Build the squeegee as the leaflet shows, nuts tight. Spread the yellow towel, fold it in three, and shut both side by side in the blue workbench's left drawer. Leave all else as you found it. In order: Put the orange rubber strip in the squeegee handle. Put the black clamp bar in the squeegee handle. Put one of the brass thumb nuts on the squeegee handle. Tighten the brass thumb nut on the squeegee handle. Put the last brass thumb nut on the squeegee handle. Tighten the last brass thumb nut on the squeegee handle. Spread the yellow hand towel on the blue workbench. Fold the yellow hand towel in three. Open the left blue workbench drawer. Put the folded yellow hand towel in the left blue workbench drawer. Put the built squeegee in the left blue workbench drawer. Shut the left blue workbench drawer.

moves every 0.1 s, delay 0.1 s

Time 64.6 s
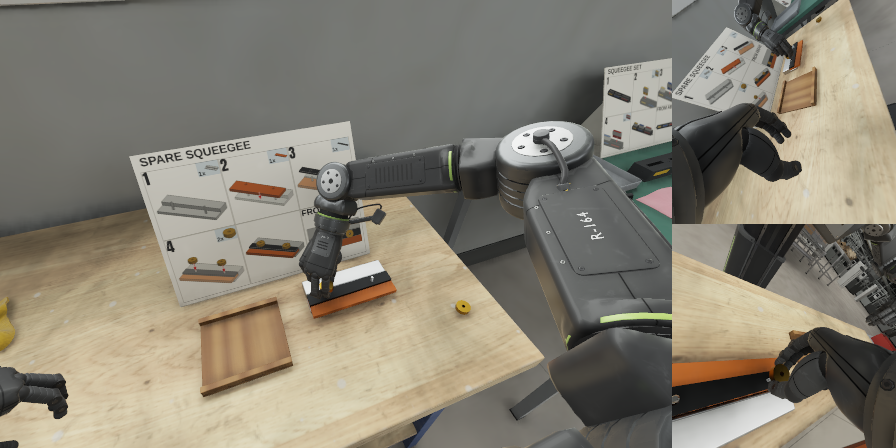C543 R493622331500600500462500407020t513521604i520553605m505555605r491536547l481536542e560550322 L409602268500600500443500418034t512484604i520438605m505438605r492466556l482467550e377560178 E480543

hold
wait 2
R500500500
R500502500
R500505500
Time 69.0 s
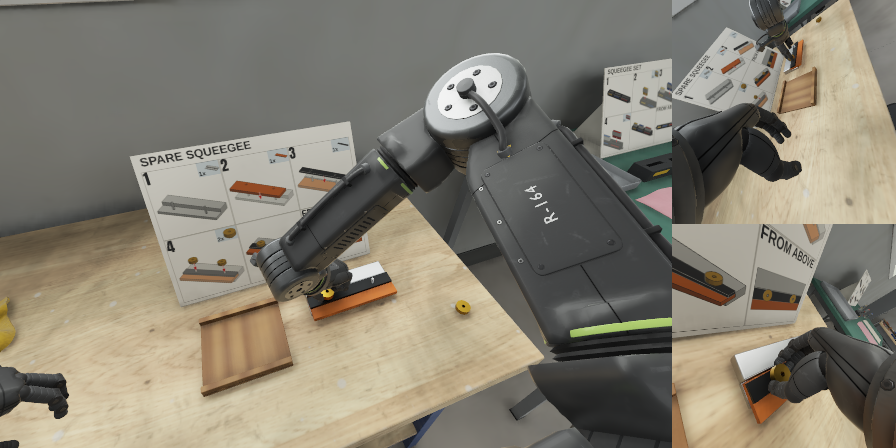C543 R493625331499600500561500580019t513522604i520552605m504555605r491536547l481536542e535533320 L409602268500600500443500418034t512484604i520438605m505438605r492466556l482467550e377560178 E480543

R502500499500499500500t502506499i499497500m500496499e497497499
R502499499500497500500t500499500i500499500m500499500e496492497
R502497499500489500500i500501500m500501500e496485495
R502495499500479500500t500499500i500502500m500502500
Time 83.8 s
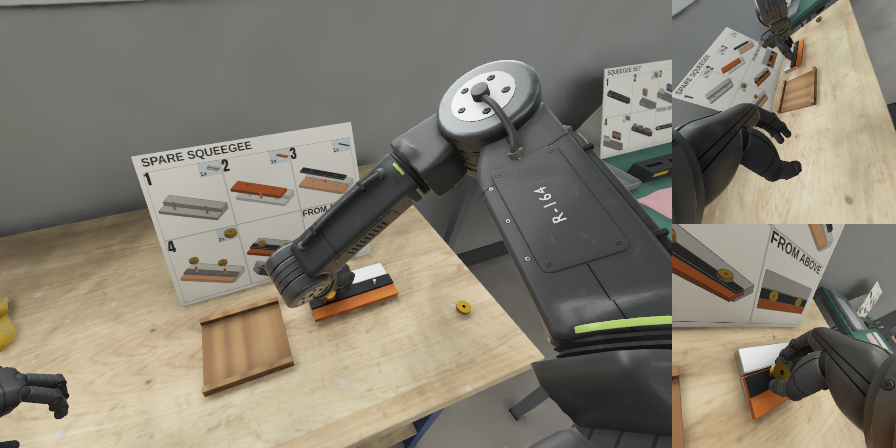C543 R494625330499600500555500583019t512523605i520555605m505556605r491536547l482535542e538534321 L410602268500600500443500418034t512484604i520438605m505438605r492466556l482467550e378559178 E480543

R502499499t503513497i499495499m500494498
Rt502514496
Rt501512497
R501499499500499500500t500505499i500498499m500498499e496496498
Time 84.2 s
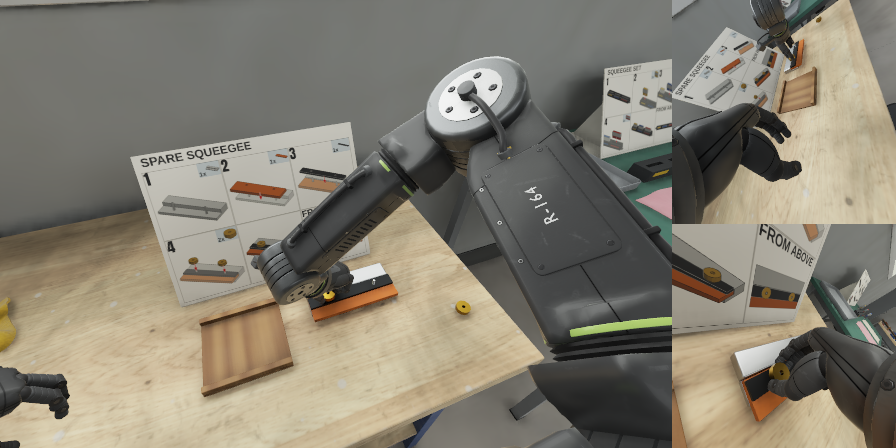C543 R493625330500600500561500579020t513523605i520555605m505556605r491536547l482535542e536533320 L410602268500600500443500418034t512484604i520438605m505438605r492466556l482467550e377559178 E480543

R501499500500497500500t500499500i500500499m499500500e495492497
R501497499500490500500t500499500i500501500m500501500e496485495
R502495499500481500500t500498500i500501500m500502500
R502492500500465500500t500498500i500502500m500502500
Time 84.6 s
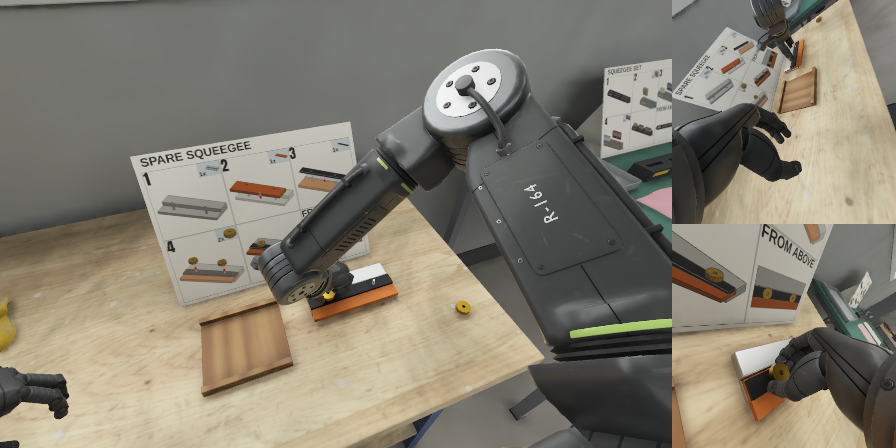C543 R493625330500600500558500582023t513521605i520556605m505557606r491536547l482535542e535531319 L410602268500600500443500418034t512484604i520438605m505438605r492466556l482467550e377559178 E480543

R502491500500450500500t500495500i500505500m500505500r500500501l500500501
R502491499500439500500t499494499i500505500r500499503l500499503e557498501
R502493498500434500500t499496499l501497503e579517503
R502495498500432501500r500498505l500499503e591534499
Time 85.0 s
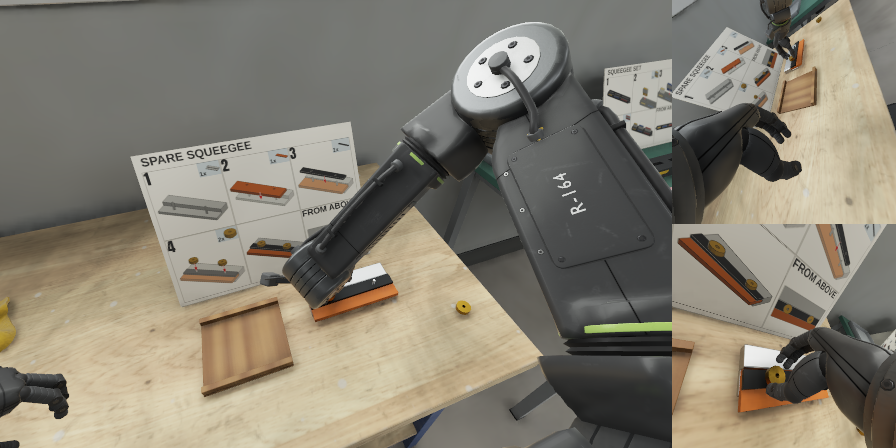C543 R494623330500600500513500599031t513517605i520561605m505561606r492536548l482535543e544526319 L410602268500600500443500418034t512484604i520438605m505438605r492466556l482467550e378559178 E480543

R502497499500431501500t500501500i500501500r500500503e590540492
R503498500501431501500r500500503l500500502e579537485
R503499501501433502500r500500503e558527484
R502498501501444503500r500500502e534512488
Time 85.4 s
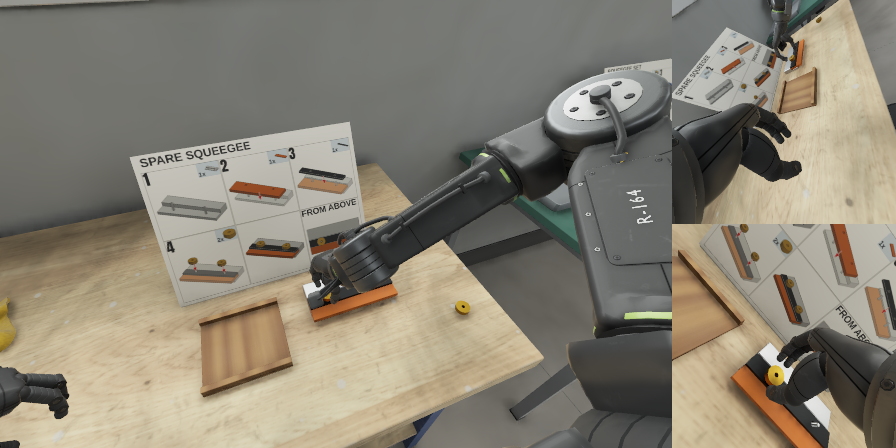C543 R493622329502600498440503580034t513516604i520562605m505562606r492535552l482534546e570537317 L409602268500600500443500418034t512484604i520438605m505438605r492466556l482467550e377559178 E480543

R501498501501456503500r500500502l500500501
R500498501501466503500r500500501l500500501
R500499500500472502500l500500501e480470501
R500498502500474501500r500499501l500500501e480478502
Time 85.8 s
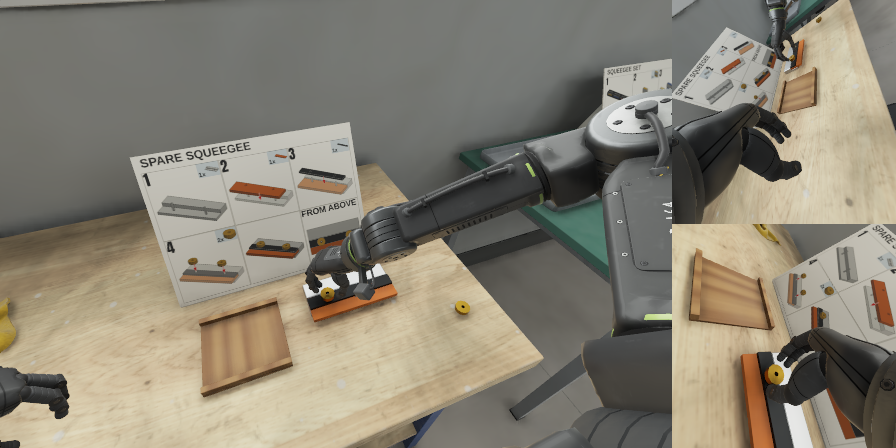C543 R493622330501600500408501539033t513516604i520563605m505562606r492534554l482533548e577537315 L409602268500600500443500418034t512484604i520438605m505438605r492466556l482467550e377559178 E480543

R500499502501471500500l501500501
R500498502501466500500e515541502
R501499499500460501500l501500501
R503498499499452501500l500500501
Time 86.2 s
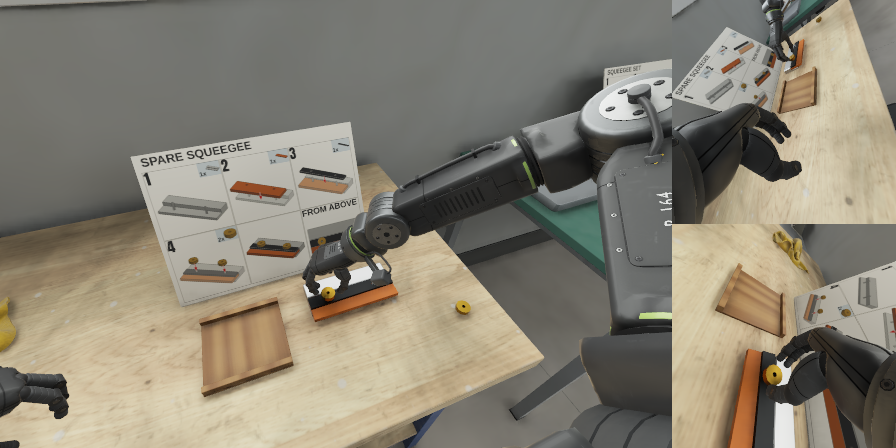C543 R493622330502600501400502504033t513516604i520563605m505562606r492534556l482533549e576537316 L409602268500600500443500418034t512484604i520438605m505438605r492466556l482467550e377559178 E480543

R502499499499443501500e488537509
R500499499499436501500
R499499498499432502500e458518516
R499501498499431501500e448510517
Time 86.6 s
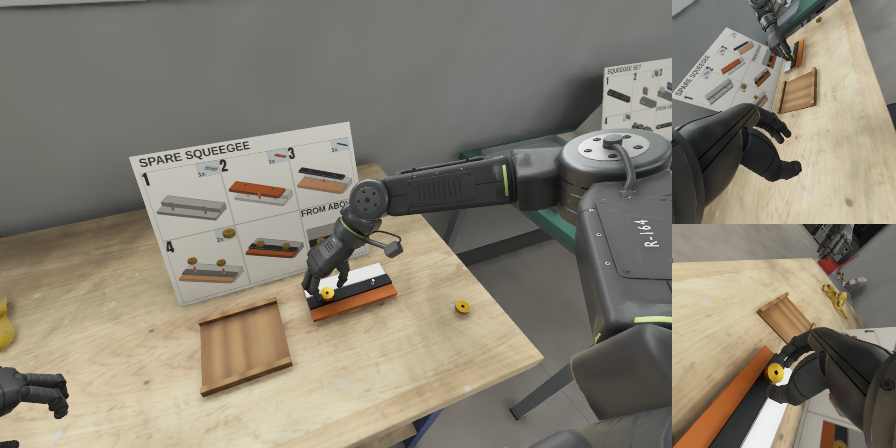C543 R494622330502600501415502447033t513516604i520563605m505562606r492533556l482533550e574550318 L409602268500600500443500418034t512484604i520438605m505438605r492466556l482467550e377559178 E480543

R499505498499431501500e439498515 Le499498501
R499508498500431500500e429484512
R499510498500432500500e417465505 Le500501500
R501507500501445499500e426463500
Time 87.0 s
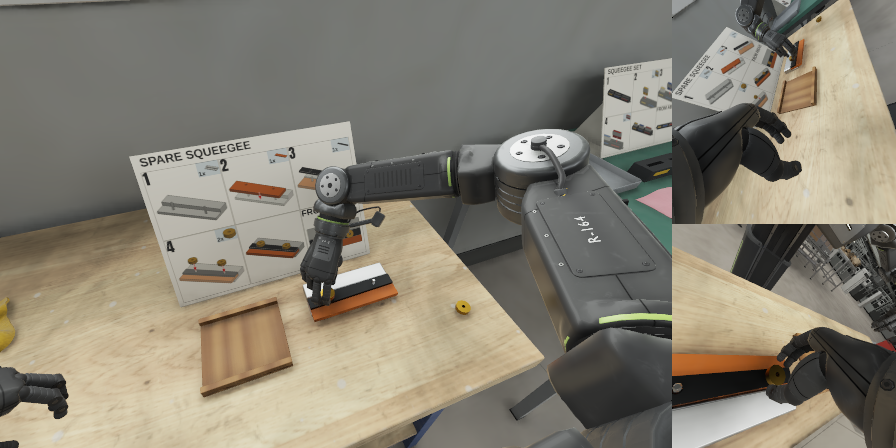C543 R493623330499600500467500406033t513516604i520563605m505562606r492533556l482533550e557551322 L409602268500600500443500418034t512484604i520438605m505438605r492466556l482467550e377559178 E480543

R502503502501466498500e449471496
hold
hold
hold
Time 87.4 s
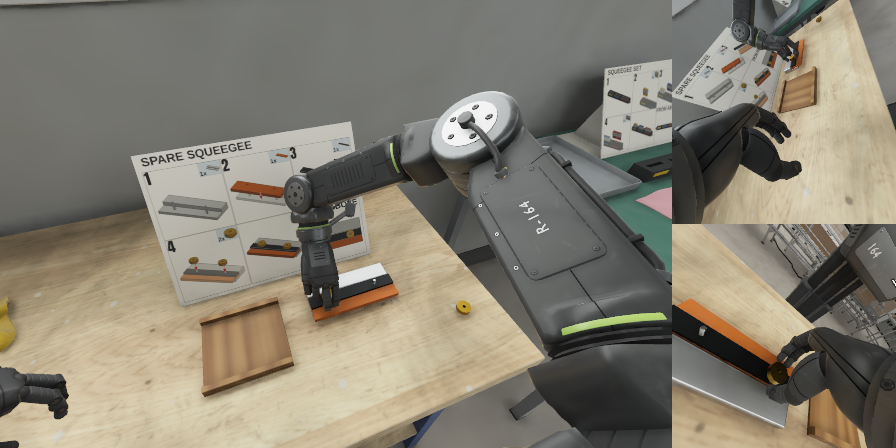C543 R493625330500600499524499403033t513516604i520563605m505562606r492533556l482533550e540542322 L410602268500600500443500418034t512484604i520438605m505438605r492466556l482467550e378559178 E480543

hold
Rt500503500i500497500m500496499
R501500500t500505500i500495500m500494499
Rm500494500
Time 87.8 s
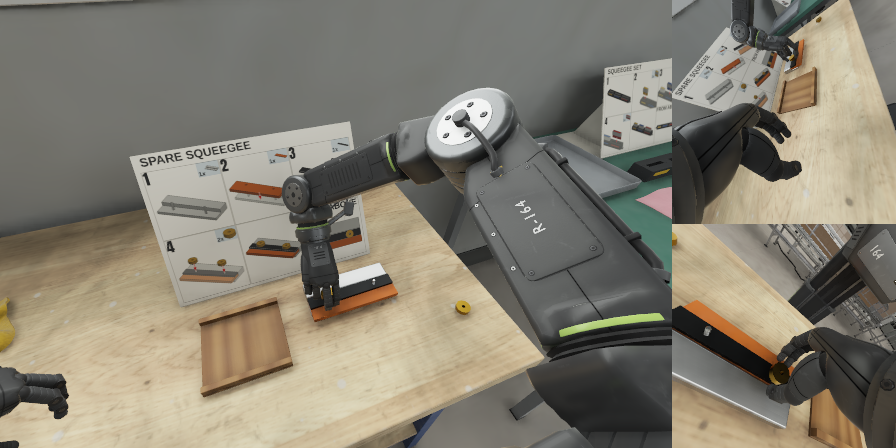C543 R493625330500600500525500403033t513517604i520562605m505562606r492533556l482533550e538541322 L409602268500600500443500418034t512484604i520438605m505438605r492466556l482467550e377559178 E480543

Rt500504500i500495500m500495500
Rt500504500i500495500m500498500
R501499500500501501500i500495500m500501500
R501499500500507500500i500499499m500497499
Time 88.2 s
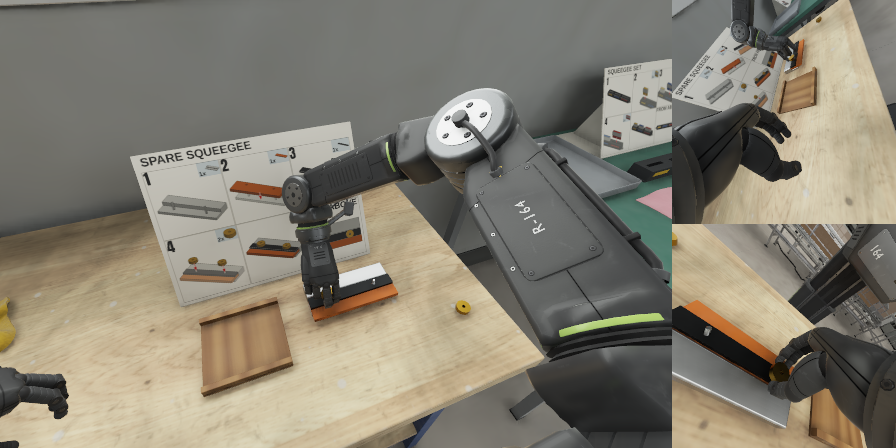C543 R493625330500600500525500403023t513521605i520556606m505557606r492533556l482533550e538541322 L409602268500600500443500418034t512484604i520438605m505438605r492466556l482467550e377559178 E480543

R502499499500516500500t501509498i499496499m500494498r500500498l500500499e516506502
R502500499500534500500t501512497i499494498m500492497l501500498e535514503
R502500499500553500500r500500497e559523501
R502499499500566501500t501512497i499494499m500492498l501500498e571526497
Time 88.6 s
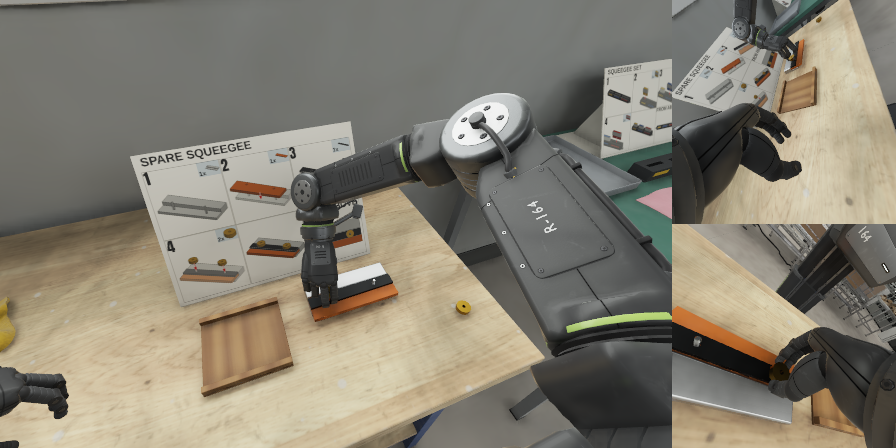C543 R494625330501600500502500400020t513523604i520555605m505556605r492533554l482533549e543543323 L410602268500600500443500418034t512484604i520438605m505438605r492466556l482467550e378559178 E480543

R502499500500572501500t501514496i499493499m499492498r500500498l500500498e576525490
R502499500500574501500t502516495i498493498m499491497r500500498l500500498
R501499500499573502500t502517494i498492497m499489496r500500498l500500498
R501499500500566502500t503517495r500500498e546492483
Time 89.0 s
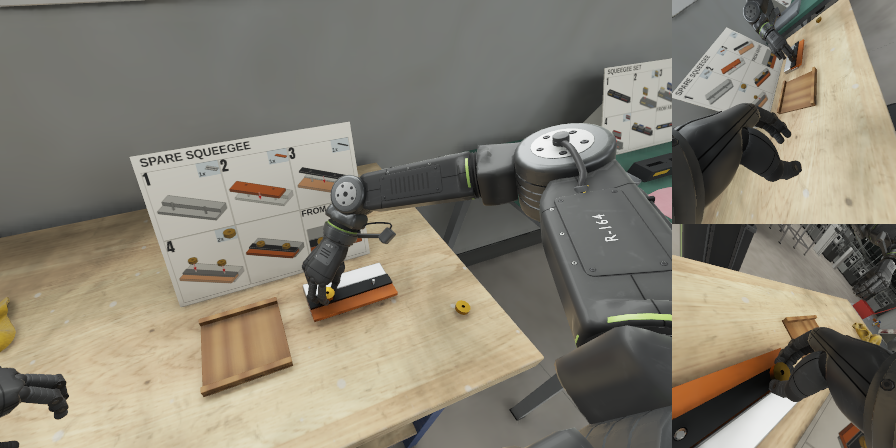C543 R493625330501600501430501429019t512523604i520555605m505556605r492533552l482533546e565550321 L409602268500600500443500418034t512484604i520438605m505438605r492466556l482467550e377560178 E480543

R500499500500557502500r500500498l500501498e533490486
R500498499500545502500r500500498e521491490
R500498499500535502500e514492493
R501499499500527502500e507493496
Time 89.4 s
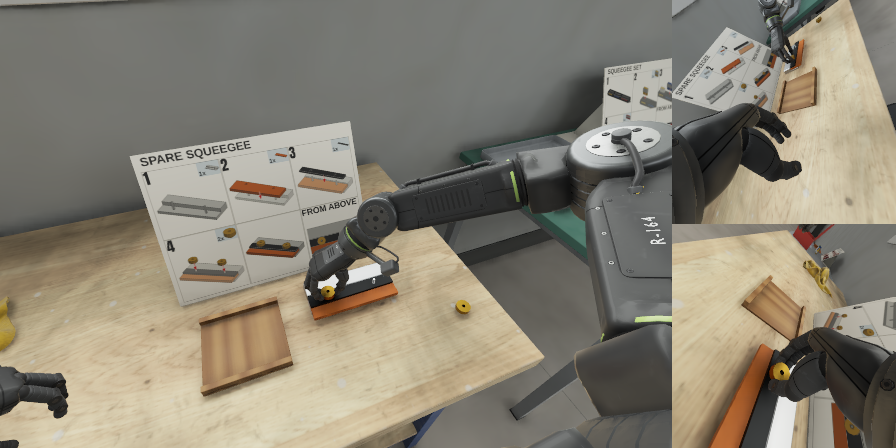C543 R493625330501600500401501484019t513523604i520555605m505556605r492533549l482534544e578547316 L409602268500600500443500418034t512484604i520438605m505438605r492466556l482467550e377559178 E480543

R501499499500523501500t501517495r500501499l500501499e505495497
R501499499500521501500t500511497i499494499m500493498e506500497
R501499500500520500500l500501499e507507497
R501498500500522500500t501512496m500492497r500501499
